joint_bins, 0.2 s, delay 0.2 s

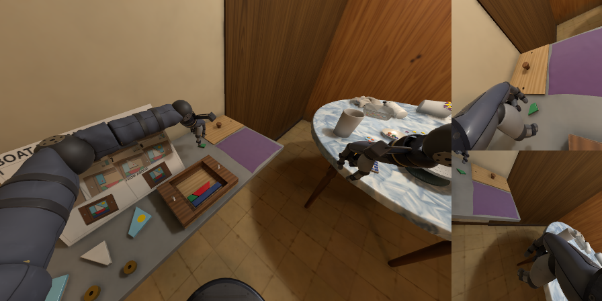R joints 107 94 -93 134 75 -73 42, 417 -358 174, 0 0 -100, 100 0 0, 15, tips 15 26 124, 15 68 125, 7 44 74, -10 40 66, -21 39 59. L joints 86 26 -90 71 65 -59 42, 700 112 74, -4 -2 -100, -98 17 3, 31, tips 15 -15 125, 15 -79 125, 6 -43 74, -10 -40 66, -21 -39 60. Torso joints 606. Base. Camera 133 -1 523, 73 0 -68, -1 -100 0

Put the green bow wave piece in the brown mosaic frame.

128 128 128 128 128 128 128 40 128 128 128 128 128 128 128 128 128 128 128 128 128 128 128 125 125 128 121 129 132 122 84 128 128 128 128 128 128 128 128 128 128 128 128 128 128 128 128 128 128 128
